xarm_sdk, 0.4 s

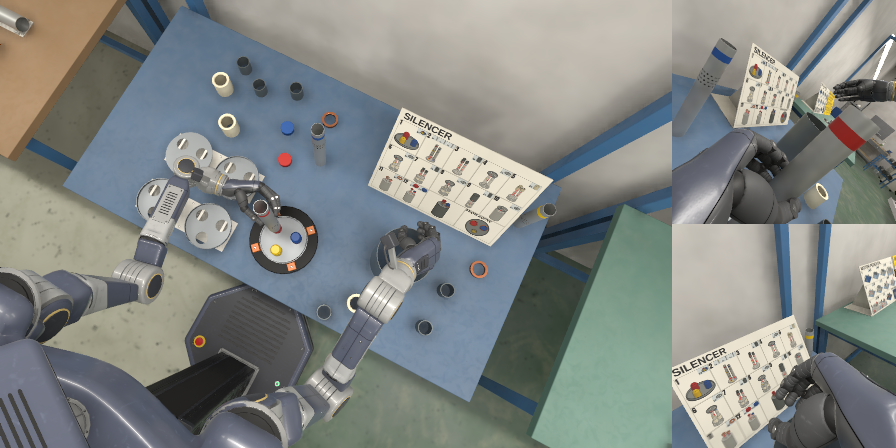R 550 -318 336, 53 37 -77, 57 -82 0, 21, tips 15 29 124, 21 65 125, 4 65 125, -12 65 121, -28 68 109. L 438 24 189, -49 -84 -22, -86 50 1, 29, tips 15 -25 124, 21 -69 125, 5 -70 125, -12 -69 121, -28 -66 109. Base. Camera 325 -229 1260, 16 8 -98, 46 -89 1
right.set_servo_cartesian([549.7, -317.6, 335.8, 179.9, -40.0, 35.1])
right.set_gripper_position(188)
right.move_thumb(14.6, 29.0, 124.2)
right.move_index(20.6, 65.2, 124.9)
right.move_middle(4.2, 65.2, 125.0)
right.move_ring(-12.3, 65.4, 121.5)
right.move_little(-28.0, 68.1, 109.4)
left.set_servo_cartesian([438.3, 24.2, 188.9, 178.4, -77.1, -118.7])
left.set_gripper_position(257)
left.move_thumb(14.6, -25.5, 123.9)
left.move_index(21.0, -69.2, 125.2)
left.move_middle(4.5, -69.9, 125.2)
left.move_ring(-11.8, -69.2, 121.1)
left.move_little(-27.9, -66.0, 109.0)
base.move(0.0, 0.0, 0.0)

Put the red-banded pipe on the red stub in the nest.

right.set_servo_cartesian([549.6, -317.7, 335.8, 179.8, -40.1, 35.1])
right.set_gripper_position(191)
right.move_thumb(14.7, 28.8, 124.3)
right.move_index(20.6, 65.4, 125.0)
right.move_middle(3.8, 65.7, 125.1)
right.move_ring(-12.3, 65.5, 121.5)
right.move_little(-27.9, 68.2, 109.4)
left.set_servo_cartesian([439.1, 24.6, 185.0, 181.2, -76.9, -121.4])
left.set_gripper_position(126)
left.move_thumb(18.1, -59.5, 110.9)
left.move_index(20.7, -48.9, 118.3)
left.move_middle(4.7, -58.3, 121.1)
left.move_ring(-11.4, -64.8, 120.1)
left.move_little(-27.7, -66.6, 109.0)
base.move(0.1, -0.1, 0.0)
